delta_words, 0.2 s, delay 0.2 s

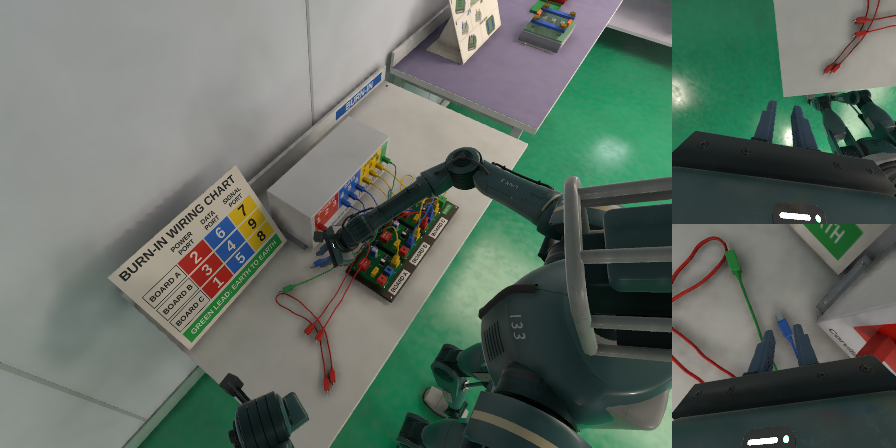R -33 1013 572, -49 87 6, -31 -24 92, 27. L -100 762 85, -5 100 7, 82 0 57, 22. Base. Camera 1055, 1 82 57, 100 -1 0

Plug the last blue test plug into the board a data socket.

R left 2 down 19 away 5 tipaway 3 L right 0
